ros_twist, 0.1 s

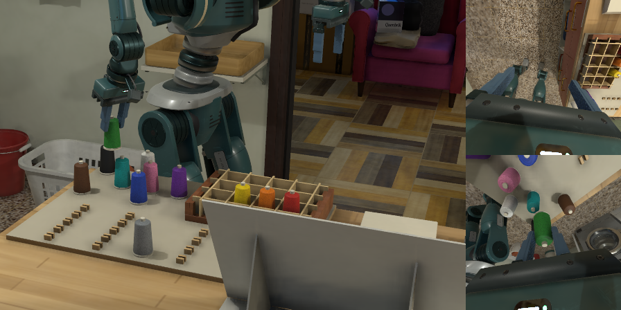R 46 -468 174, -30 10 -95, -31 -95 0, 33. L 410 -75 324, 0 0 -100, 0 -100 0, 110. Base. Camera 1154 -1820 772, -47 81 -36, 86 51 3

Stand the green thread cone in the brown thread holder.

right_twist: {linear: {x: 0.242, y: -0.008, z: 0.009}, angular: {x: 0.00, y: 0.00, z: 0.00}}
right_gripper: {position: 0.000}
left_twist: {linear: {x: 0.000, y: 0.000, z: 0.000}, angular: {x: 0.00, y: 0.00, z: 0.00}}
left_gripper: {position: 0.110}
cmd_vel: {linear: {x: 0.000, y: 0.000}, angular: {z: 0.00}}
